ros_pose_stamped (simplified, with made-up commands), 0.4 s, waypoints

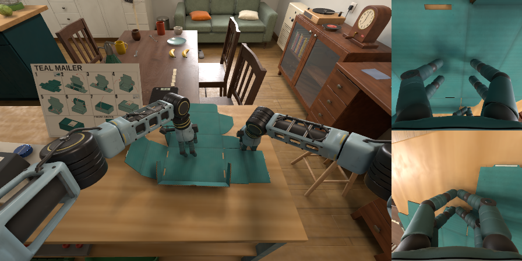R 604 -210 15, 38 -6 -92, -93 1 -38, 0, tips 19 -6 131, 19 7 130, -19 4 129, -19 -9 131. L 573 21 21, 0 -19 -98, 100 -4 0, 48, tips 19 32 131, 19 -32 131, -19 -33 131, -19 33 131. Base. Head 0 47. Camera 129 -1 595, 68 0 -73, 0 -100 0
right_pose: {position: {x: 0.6038, y: -0.2099, z: 0.0152}, orientation: {x: -0.686, y: 0.701, z: -0.157, w: 0.114}}
right_gripper: {position: 0.0000}
right_thumb: {thumb_x: 0.0191, thumb_y: -0.0056, thumb_z: 0.1305}
right_index: {index_x: 0.0186, index_y: 0.0073, index_z: 0.1303}
right_middle: {middle_x: -0.0186, middle_y: 0.0039, middle_z: 0.1295}
right_ring: {ring_x: -0.0186, ring_y: -0.0086, ring_z: 0.1305}
left_pose: {position: {x: 0.5728, y: 0.0210, z: 0.0213}, orientation: {x: 0.719, y: 0.689, z: -0.067, w: 0.067}}
left_gripper: {position: 0.0475}
left_thumb: {thumb_x: 0.0187, thumb_y: 0.0316, thumb_z: 0.1311}
left_index: {index_x: 0.0186, index_y: -0.0321, index_z: 0.1308}
left_middle: {middle_x: -0.0186, middle_y: -0.0326, middle_z: 0.1312}
left_ring: {ring_x: -0.0186, ring_y: 0.0326, ring_z: 0.1314}
base: {forward: 0.0000, left: 0.0000, turn_left: 0.000}
head: {pan: 0.002, tilt: 0.819}

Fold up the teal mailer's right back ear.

right_pose: {position: {x: 0.6047, y: -0.2021, z: 0.0263}, orientation: {x: -0.687, y: 0.701, z: -0.156, w: 0.113}}
right_thumb: {thumb_x: 0.0191, thumb_y: -0.0046, thumb_z: 0.1295}
right_index: {index_x: 0.0186, index_y: 0.0031, index_z: 0.1286}
right_middle: {middle_x: -0.0186, middle_y: 0.0014, middle_z: 0.1287}
right_ring: {ring_x: -0.0186, ring_y: -0.0039, ring_z: 0.1288}
left_pose: {position: {x: 0.5717, y: 0.0198, z: 0.0082}, orientation: {x: 0.718, y: 0.689, z: -0.075, w: 0.072}}
left_gripper: {position: 0.0547}
left_thumb: {thumb_x: 0.0186, thumb_y: 0.0326, thumb_z: 0.1321}
left_index: {index_x: 0.0186, index_y: -0.0374, index_z: 0.1325}
left_middle: {middle_x: -0.0186, middle_y: -0.0329, middle_z: 0.1311}
left_ring: {ring_x: -0.0186, ring_y: 0.0325, ring_z: 0.1313}
base: {forward: 0.0000, left: -0.0001, turn_left: 0.000}
